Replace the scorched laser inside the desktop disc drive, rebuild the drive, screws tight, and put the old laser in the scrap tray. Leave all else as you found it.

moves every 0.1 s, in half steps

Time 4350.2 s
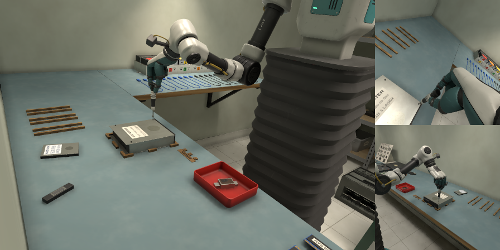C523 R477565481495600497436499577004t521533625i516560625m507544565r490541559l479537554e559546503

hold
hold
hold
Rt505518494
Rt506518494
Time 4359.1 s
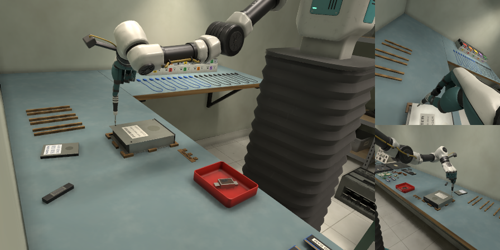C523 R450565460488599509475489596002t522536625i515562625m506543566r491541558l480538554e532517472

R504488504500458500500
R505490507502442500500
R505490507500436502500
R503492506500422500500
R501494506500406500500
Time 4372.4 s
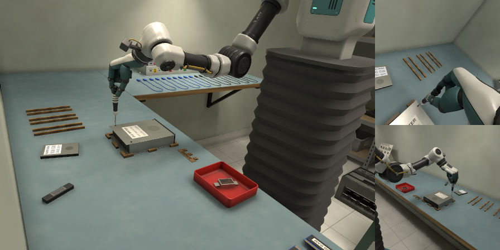C523 R450565461485599500423488562002t522536625i515562625m506543566r491541558l480538554e544536487

R503500492502580500500
R503500494502566500500
R502500496500560500500
R504498496500550498500
R504494498500530498500
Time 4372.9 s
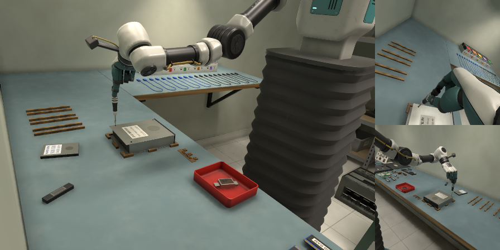C523 R449565460487599509471488595002t522536625i515562625m506543566r491541558l480538554e532518472

R504490500500502500500
R504490502500470500500
R506490505500450500500
R507490507500442500500
R505490507500436502500
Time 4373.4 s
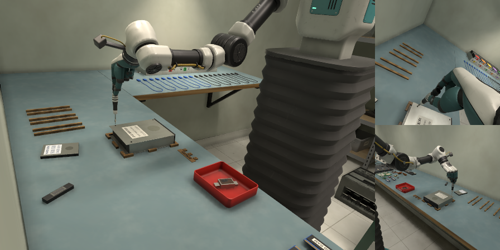C523 R450564461486599505448488584002t522536625i515562625m506543566r491541558l480538554e538528478

R501494506500420502500
R501496506500404500500
R499494508500394500500
R497494508500390502500
R497494506500394502500
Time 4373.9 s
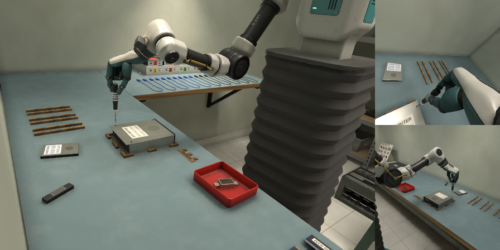C523 R449563462487599493402488516002t522536625i515562625m506543566r491541558l480538554e546541502

R498494504500402502500
R496494502498408500500
R496494500498410498500
R494494499500412498500
R494496499500412500500
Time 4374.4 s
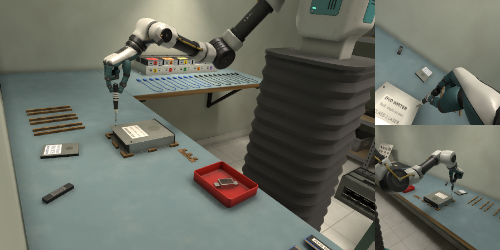C523 R448563462496599486424488436002t522536625i515562625m506543566r491541558l480538554e535535525

R494496499498414498500
R494494499498416498500
R494490497498426500500
R498492496498438500500
R500494496500444500500
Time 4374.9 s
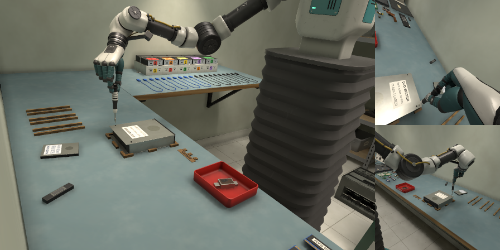C523 R446563462506599486482488402002t522536625i515562625m506543566r491541558l480538554e520521519

R500494496500448500500
R502492496500466500500
hold
hold
hold
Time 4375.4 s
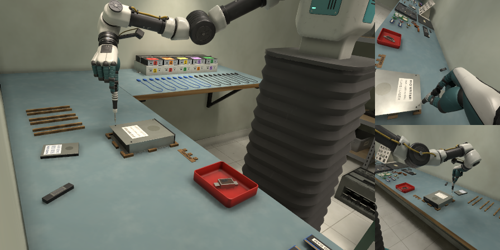C523 R446563461510599488508487401002t522536625i515562625m506543566r491541558l480538554e514513509

R504496502
hold
R504502500500500500500
R504508498
R504510498
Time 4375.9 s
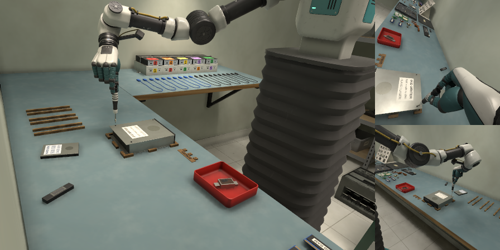C523 R446564462510599488507487401002t522536625i515562625m506543566r491541558l480538554e514512509

R504506500
hold
hold
R504500502500520500500
R506500503500538500500
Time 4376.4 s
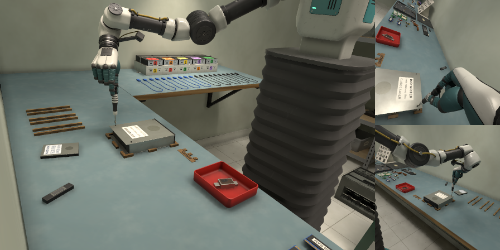C523 R446565461509599488502487401002t522536625i515562625m506543566r491541558l480538554e515514510

R509500505500546500500
R510500503500548500500
R508500503500558500500
R508502501500574500500
R510500499500584500500
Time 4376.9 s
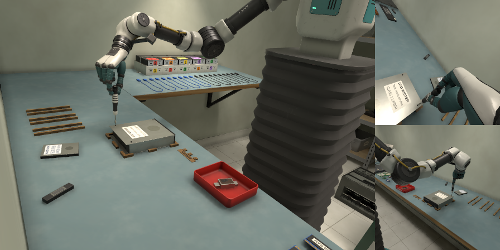C523 R447565463502599485454488412002t522536625i515562625m506543566r491541558l480538554e527528525

R512500497500588500500
R512500497500588502500
R510500497500590502500
R508500497500590500500
R509500495500592500500
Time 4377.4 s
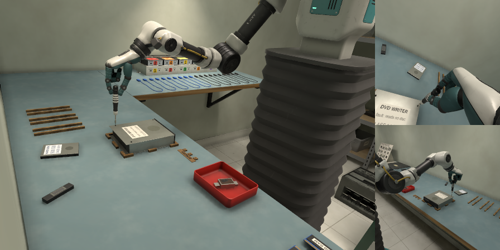C523 R449565463491599487405488471002t522536625i515562625m506543566r491541558l480538554e543540516

R509500493502600500500
R507500493502608500500
R507500491502612500500
R505500489502608500500
R505500489502602500500
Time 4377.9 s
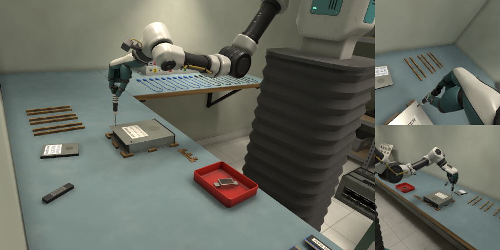C523 R449565461485599499421488560002t522536625i515562625m506543566r491541558l480538554e544536488

R503500492502584500500
R503500494502568500500
R502500496500560498500
R504498496500552498500
R504494498500532500500
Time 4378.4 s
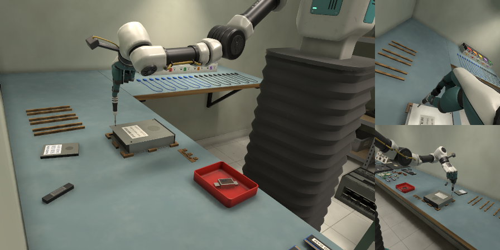C523 R449565460487599509471488595002t522536625i515562625m506543566r491541558l480538554e532518472

R504492498500504500500
R504490502500474500500
R506490505500452500500
R505490507500442500500
R503490506500436500500
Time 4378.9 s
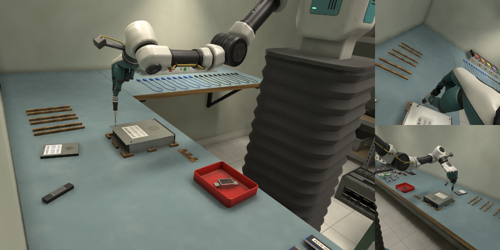C523 R450564461486599506449488585002t522536625i515562625m506543566r491541558l480538554e538527478

R501494506500420502500
R501496506500406502500
R501494508500396502500
R499494508500390500500
R497494506500394500500
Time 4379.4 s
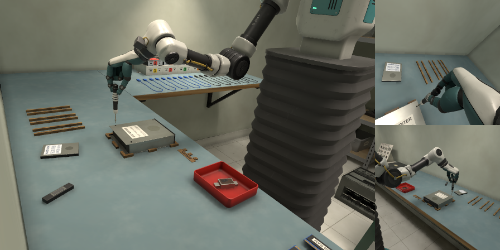C523 R449564462487599493402488517002t522536625i515562625m506543566r491541558l480538554e546541502

R496494504500402502500
R496494502498408502500
R496494500498410500500
R494494499500412498500
R494496499500412498500
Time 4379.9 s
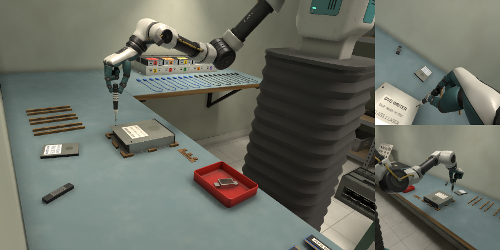C523 R448563462496599486423488437002t522536625i515562625m506543566r491541558l480538554e536535525

R494494499498414498500
R494492499498414498500
R494492497498426500500
R496492496498438500500
R500494496500444500500
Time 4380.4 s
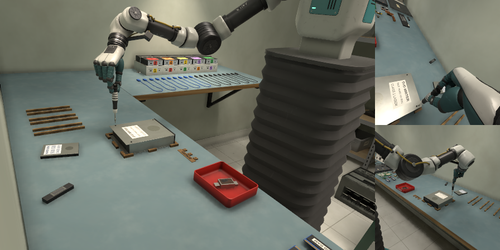C523 R446563462506599486481488403002t522536625i515562625m506543566r491541558l480538554e521521519

R500494496500448500500
R502494498500464500500
R504494500500484500500
hold
hold
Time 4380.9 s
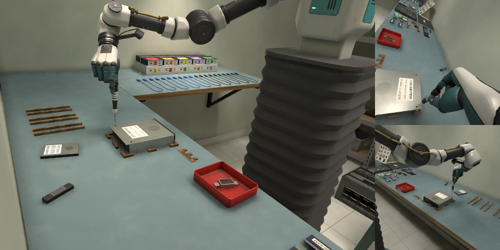C523 R446563462510599488507487401002t522536625i515562625m506543566r491541558l480538554e514512509

hold
hold
R504502498
R504508498
R506508499500498500500
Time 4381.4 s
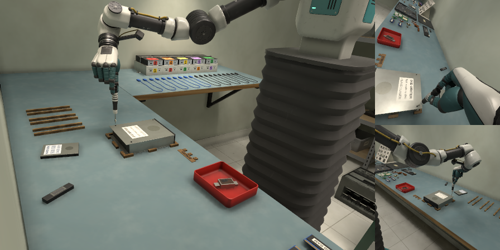C523 R446564462510599488507487401002t522536625i515562625m506543566r491541558l480538554e514512509

R504504500
R504500500
hold
hold
R504500502500520500500
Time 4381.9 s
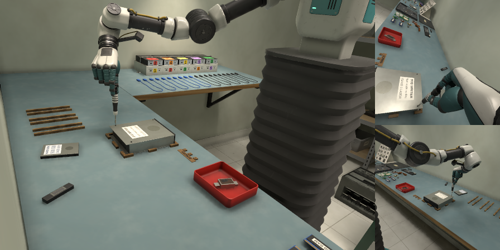C523 R446565462510599488508487401002t522536625i515562625m506543566r491541558l480538554e514512508

R506500503500540500500
R509500505500548500500
R510500503500548500500
R508500503502558500500
R510500501500574500500
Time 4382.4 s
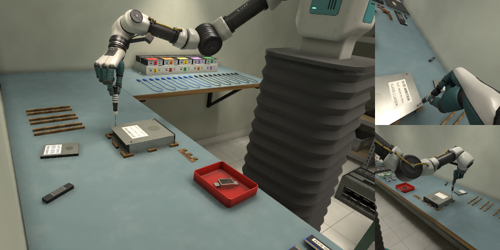C523 R447565462504599486467488406002t522536625i515562625m506543566r491541558l480538554e524525522

R512500499500584500500
R512500499498588500500
R510500499500590502500
R510500497500590502500
R511500495500590500500
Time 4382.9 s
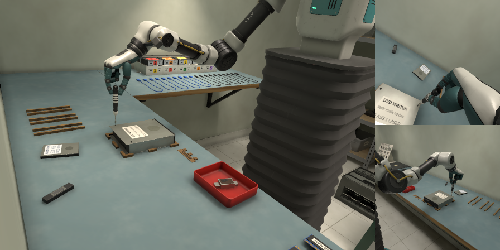C523 R448565463493599486411487457002t522536625i515562625m506543566r491541558l480538554e540538521

R509500495500592500500
R509500495502600500500
R509500493502608500500
R507500491502612500500
R505500489502608500500
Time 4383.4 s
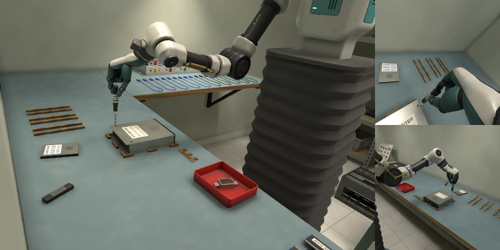C523 R449565462485599496411488544002t522536625i515562625m506543566r491541558l480538554e546539494

R505500491502600500500
R503500492502584500500
R503500494502568500500
R503500494500562500500
R504498496500554500500
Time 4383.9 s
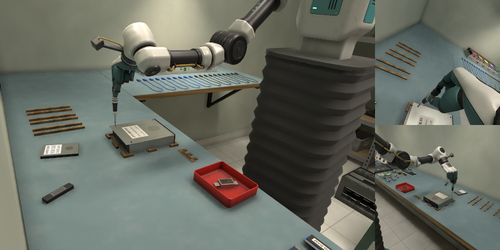C523 R449565460487599508463488592002t522536625i515562625m506543566r491541558l480538554e535522474

R504494498500532500500
R504492500500504500500
R504490504500474500500
R505490507500452500500
R505490507500442500500
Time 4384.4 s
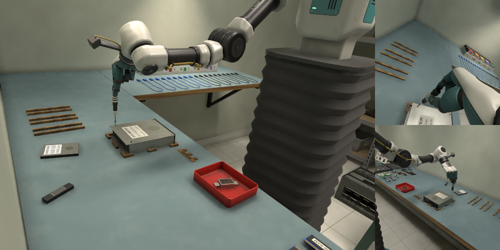C523 R450564460487599507458488590002t522536625i515562625m506543566r491541558l480538554e536524476

R504490504500436500500
R501494506500420500500
R501496506500406502500
R499496508500394502500
R497494508500390502500
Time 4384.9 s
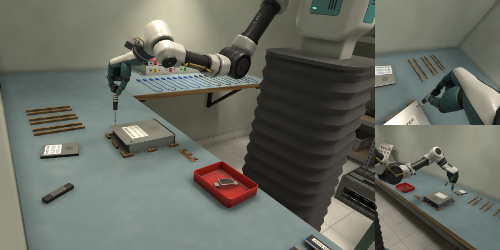C523 R449564462486599496408488536002t522536625i515562625m506543566r491541558l480538554e546540496

R497492506500394502500
R498494504500402500500
R496494502500408500500
R496494500498410500500
R494494499498412500500
